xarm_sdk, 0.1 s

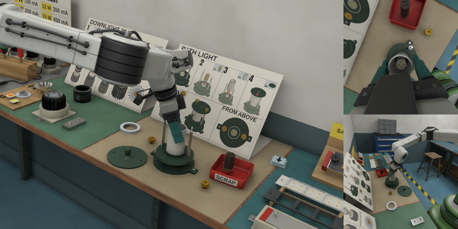R 732 -372 961, 15 -33 -93, -89 -46 2, 68. Camera -275 -771 1552, 83 35 -44, 43 -90 10
arm.set_servo_cartesian([732.4, -372.4, 960.5, 178.8, -21.4, -62.5])
arm.set_gripper_position(612)

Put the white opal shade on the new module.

arm.set_servo_cartesian([732.5, -372.3, 960.6, 179.0, -21.5, -62.5])
arm.set_gripper_position(633)
